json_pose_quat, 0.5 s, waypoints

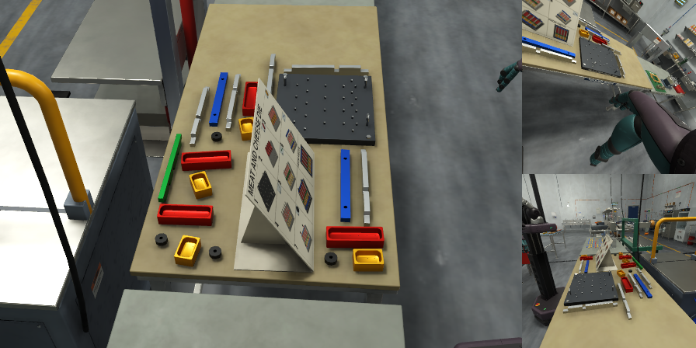R 348 -299 1082, 0 0 -100, 100 0 0, 96, tips 15 -12 123, 21 106 124, 4 106 125, -13 107 122, -28 104 102. Base. Camera 8 1078 2058, 48 -53 -70, -76 -65 -3
{"arm": {"position": [0.348, -0.299, 1.082], "rotation": [0.000, -0.707, -0.707, -0.001], "gripper": 0.096, "thumb": [0.015, -0.012, 0.123], "index": [0.021, 0.106, 0.124], "middle": [0.004, 0.106, 0.125], "ring": [-0.013, 0.107, 0.122], "little": [-0.028, 0.104, 0.102]}, "base": [0.000, 0.000, 0.000]}

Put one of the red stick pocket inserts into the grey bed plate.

{"arm": {"position": [0.349, -0.299, 1.082], "rotation": [0.000, -0.707, -0.707, 0.000]}, "base": [0.128, -0.085, 0.188]}
